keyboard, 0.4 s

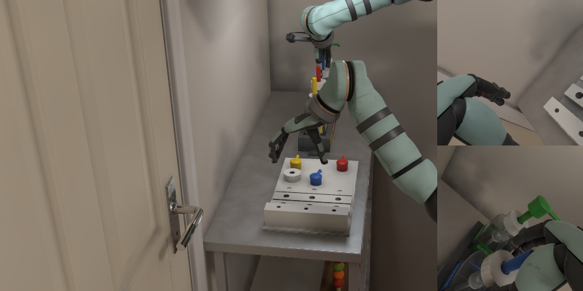R 250 679 1836, 0 100 1, 38 0 93, 41, tips 12 12 104, 20 66 105, 6 66 105. L 119 638 1224, 0 100 -1, 95 0 -31, 81, tips 13 10 103, 18 -89 104, 3 -89 105. Base. Camera 828, -3 44 90, 100 7 0

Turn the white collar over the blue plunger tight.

R> w1 q41 z7 thumb 0 -3 0 index 0 2 0 middle 0 2 0
